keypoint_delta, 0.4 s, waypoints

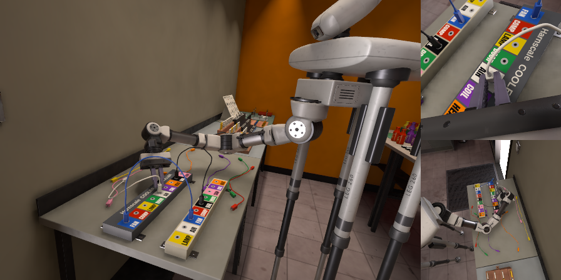R -155 391 729, 29 71 -64, -90 -1 -43, 12. Base. Camera 449, 2 27 96, 100 -8 0

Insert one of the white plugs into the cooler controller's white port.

R500519496489507503506508511
